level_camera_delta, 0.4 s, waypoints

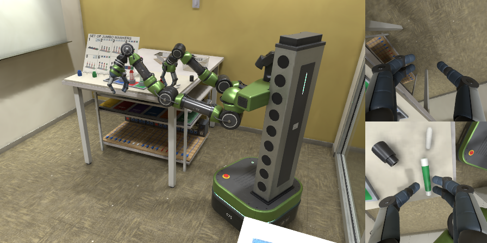R -77 621 1759, 0 100 0, 86 0 -50, 25, tips 0 -22 145, 12 21 146, -12 20 146. L -360 600 1585, 0 100 0, -80 0 -60, 44, tips 0 31 145, 12 -30 146, -12 -30 146. Base. Camera 1437, 1 45 89, 100 -2 0

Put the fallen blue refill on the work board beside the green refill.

R500496500500500500501t500499500i500501500m500501500 L500500500500500500499t500500500i500501500m500500500 B500500500
